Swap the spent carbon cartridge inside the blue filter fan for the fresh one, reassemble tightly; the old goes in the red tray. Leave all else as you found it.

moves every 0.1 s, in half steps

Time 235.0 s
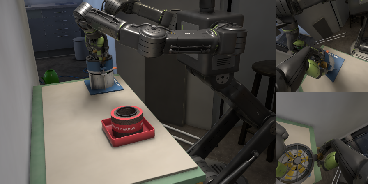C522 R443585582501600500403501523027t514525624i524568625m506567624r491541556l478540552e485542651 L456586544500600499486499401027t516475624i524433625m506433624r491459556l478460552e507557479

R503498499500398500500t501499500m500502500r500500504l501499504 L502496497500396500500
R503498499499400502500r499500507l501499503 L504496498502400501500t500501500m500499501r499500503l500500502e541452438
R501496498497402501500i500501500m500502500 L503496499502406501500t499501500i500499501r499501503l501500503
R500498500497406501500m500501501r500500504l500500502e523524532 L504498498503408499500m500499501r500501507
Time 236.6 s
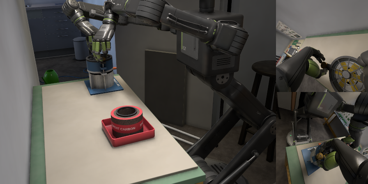C522 R443585582500600499588499452024t515527624i524567625m506565626r490540566l479539559e474555635 L456585543500600500539500592025t515474625i524434625m506435626r491460565l479461559e508534503

Rt500504500i500496500 L505498499500488500500t500501500i500504501
Ri500501500 Lt500498499i500499500m500501499
Ri500499499m500498499 Lt500492499i499501500m500502499l500500499
Rt501509498i499495499m500495498r500500497l500500498 L503500499t501486497i499504498m500505498r499499498l500500498
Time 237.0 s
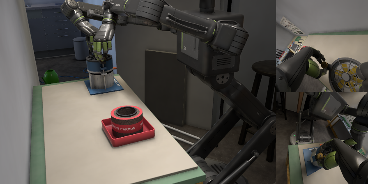C522 R443585582500600499590499457021t515529624i524566625m506563626r490540566l479539559e474555633 L456585543500600500534501594022t515473624i524435625m506438625r491460565l479461559e508535504

Rt502513496i499493498m500493497 Lt502481495i499508498m500508497r500500497l501500497
R504498498500504500500t501510497i499495499m500494498r500500497l501500497 L502498497500504500500r500500497l501499497
R502496497500516500500t501511497i499494499m500493498r500500497 L502498497500516500500r500500497
R501496498502538501500m500494498l501500498 L502498497500536500500r500500497l501499498
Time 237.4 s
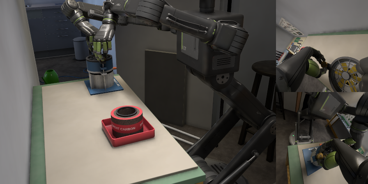C522 R443585582500600500588499453018t515530624i524565625m506562625r490540562l479539556e474555634 L456585543500600499539501592018t515471624i524437625m506439625r490460562l479460556e508535503

R503496499502570501500r500500497l500500498e526502566 L501498498502570501500t501483495r500500497l500500498
R503498499502598501500l500500498 L499498497502598501500r500500497l500500498
R503498499500610500500r500500497l500500498 L501498498502610501500e521504401
R503496499499612502500t502513496i499494498l500501498 L502498501500612500500r500499498l500499498
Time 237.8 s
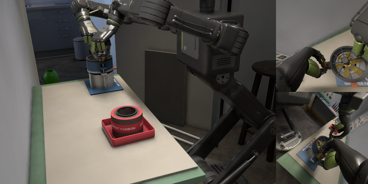C522 R443585582500600500541500409018t515529624i524564625m506562625r491540559l479539554e481556651 L456585543500600500586500550018t516471624i524437625m506439625r491460559l479460553e511534486

R504496500499608502500r499501498l500501498e555492579 L502498501499610502500
R504498500500608500500t502516495i499493498m500493497 L503498499501608503500
R504496500500604500500t502517495m500492497r500501499l500501499 L504498500502604501500r499499499l500499499e519542432
R504496498500600500500r500501499l500501499 L504498500502600501500
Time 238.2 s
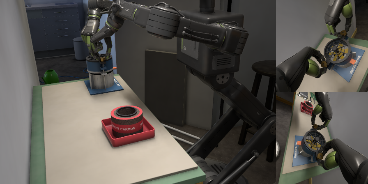C522 R443585582500600500465500406018t514530624i524564625m506562625r490541557l479541552e491554665 L456585543501600499596499474018t516470624i524436625m506439625r490459557l478459552e516541469

R504496498500596500500t503517495 L502498501502596501500
R503496499500596500500 L502498501502594501500m500508497r500499499
R503498499502596501500r500501499e489468479 L502498501501594503500
R504496498502598501500 L504498500499598502500
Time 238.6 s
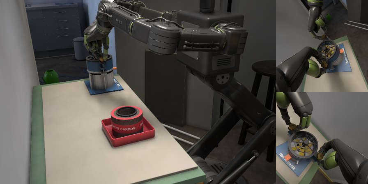C522 R443585582500600499412500452018t514530624i524564625m506562625r490542557l478541551e493550665 L456585543500600500557500417018t515470624i524436625m506439625r490458556l478458551e514553466

R504496498503602499500 L504500500499602502500
R502496497503608499500 L504500500500606500500
R504496498504606500500t503512497i499495499m500494498e455460415 L505500499500604500500t500489497i499505499m500506498r500499500
R502496497503580502500t501503499i500499499m500498499 L507500500500580500500t500497499i500501499m500502499r500499500
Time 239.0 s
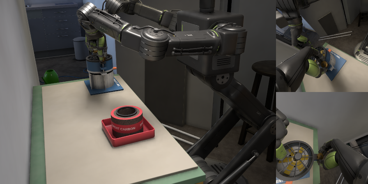C522 R443585582500600499403501525018t514530624i524564625m506562625r490542556l478541551e485542651 L456585544500600500485500401018t515470624i524436625m506439625r490458556l478458551e507558480

R502496497503546502500t500499500i500501500m500501500 L507498500499548502500t500501500i500499500m500499500r500501500
R503496499503506499500t500497500i500504500m500504500 L505498499499506502500t500503500i500496500m500496500r500501500
R503496499501470498500t501496500i500506500m500507500r500500501 L504498498497470501500t500504500i500494500m500494500
R503498499501432498500t501495500m500507500r500498503l501498503 L503500495498430499500i500496500
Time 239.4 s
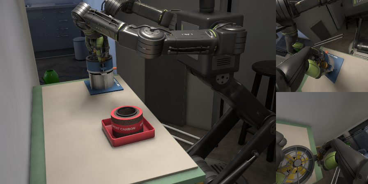C522 R443585582500600499406500534026t514526624i524567625m506566625r490542556l478541551e483541649 L456585544500600500475500403026t515475624i524432625m506435625r490458556l478458551e506559483

R503498499501404498500t501498500m500504500r500498506l500498505e537530571 L502498497498404499500t500501500m500496500r500501502l500501501e534496415
R501498498500396500500 L502496497500396500500r500503503l501503503
R500496500497400501500 L503496499500400500500m500498500r500501506l500502505e536454442
R500498500498404499500r500500502l500500502 L503498499502404501500r500500504l500501503
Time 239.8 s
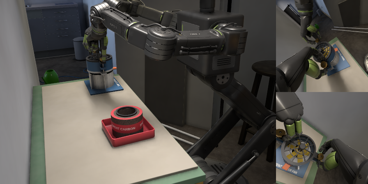C522 R443585582500600500407500464031t514524624i524570625m506570626r490540562l478539556e491548663 L456586544500600499545499411030t515476624i524431625m506431625r490461560l478461554e513554467

R500498500500406500500r500500502 L503498499502406501500r500500503l500500502
R501498498497406501500r500500502l501500502 L504498498501408498500r500500502l501500502
R501498498497406501500r500500502 L502498497501408498500r500500502
R500498500499406502500r500500502l500500502 L503498499501406498500r500500502l500500502
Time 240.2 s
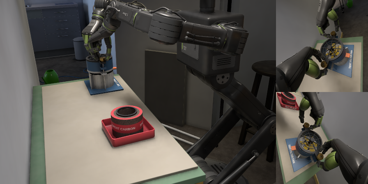C522 R443585582500600500452500412031t514524624i524570625m506570626r490540565l479539558e492554666 L456586543500600499592499460030t515476624i524431625m506430625r490460564l479461557e516543467

R501498498500400500500 L503498499501400498500r500500502l500500502
R502498497500396500500l500500501 L503496499500396500500
R502498497497392501500 L501496498500392500500r500500501
R502498497497388501500 L501498498500388500500e478476601
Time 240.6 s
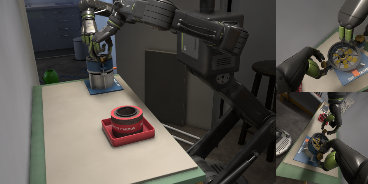C522 R443585582500600500525500403031t514524624i524570625m506570626r490540566l478539560e483557655 L456585543500600500594500534030t515476624i524431625m506430625r490460565l479461559e512535482

R502498497500388500500e451490406 L504500498501388498500
R502496497502392501500t501504500i499497500m500495499 L505498499499390497500t500496500i500504500m500504500
R502494497501416503500 L507498500498414499500
R502498497502446501500t500504500i500496500m500495500 L507498500500448500500t500501500i500504500m500504500
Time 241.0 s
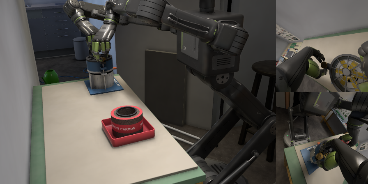C522 R442585582500600499584499446025t515527624i523568625m506566625r490540566l478539560e475555637 L456585543500600500545501589026t515474624i524434625m506433625r490460566l479461559e508534501

R503498499502486501500t500504500i500497500m500496500 L505498499500488500500t500502500i500504500m500504500
R503498499502522501500i500501500 L503498499500522500500t501496499i500501500m500501500
R503498502502564501500t500501500i499500500m500499500e521500559 L501498498500562500500t501488498i499502499m500502499r500499498l500500499e511488451
R504498500502596501500t501507498i499496499m500497499r500500498l500500498 L500498500500594500500t502482496i499505498m500505498r500500497l501500497
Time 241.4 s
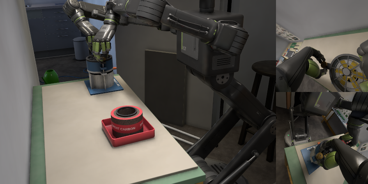C522 R442585582500600500577500436021t515529624i523567625m506563625r490540566l478539560e476556640 L456585543500600500556500583022t515473624i524436625m506436625r490460565l478461559e509534498

R506498501500610500500t502514495i499493498m500494497r500500497l501500497 L501496498500610500500t501483495i499507498m500506497
R504496500500612500500t503516495i500493498m500493497e553500592 L502496497502612501500t501484495i499508498m500506498r500500497l501499497e522514399
R505496499500610500500t504516495i500493498m499492497r500500497l501501497 L502496497502610501500r500500497
R505496499500608500500r500500497 L503496499502608501500r500500497l500500498
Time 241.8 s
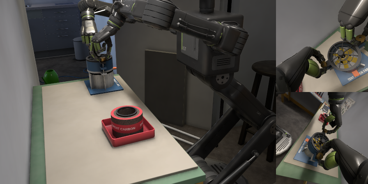C522 R442585582500600501507501400018t513531624i524565625m506562624r490540563l479540556e486556659 L456585543501600499599499517019t516471624i523436625m506437624r491460561l479460555e514536477

R505496499500606500500r500500497l500500498 L503496499502606501500r500500497l500500498e517546429
R506496497499602502500t505515496m500494498r500500497l500500498 L503496499503602502500t500486496i499507498l500500498
R506496497501598503500 L503496499502596504500t499489497i500506498m500504498r499499498l500499498
R505496496501596503500r500501497l500501498 L503496499501594503500t500487497i499507498m499505498
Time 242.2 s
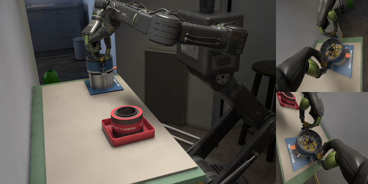C522 R443585583500600500437501422017t514531624i524565624m505561624r491540559l479540553e493553666 L456586543500600500583499445019t515471624i523436625m506437625r490460558l479460553e516546465

R505496496499596502500e493470484 L502496501499594502500t500485496i499508498m499506498r500499498l500499499
R505496496499596502500 L501496498500598500500t500487496i499507498m500505498r500499499l500499499
R503496495502602501500t504516495m500495498r499501499l500501499 L503498499502602501500t501484496i499508498m500506498
R503496495502606501500 L503498499502606501500r500499499
